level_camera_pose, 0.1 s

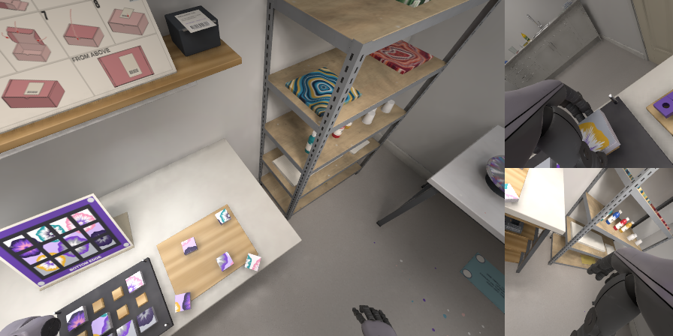R 322 775 -83, 16 99 -3, 3 3 100, 96, tips 15 -12 123, 26 105 124, 5 106 125, -16 106 122, -40 102 103. L -552 887 -170, 0 100 0, -55 0 84, 50, tips 15 -13 124, 23 -78 125, 5 -78 125, -12 -43 56, -28 -40 51. Base. Camera 956, 0 85 53, 100 0 0
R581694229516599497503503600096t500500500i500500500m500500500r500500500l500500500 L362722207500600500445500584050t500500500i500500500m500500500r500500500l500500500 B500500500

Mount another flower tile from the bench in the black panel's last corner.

L362725207499600500446500584035t501483498i499508499m500508499
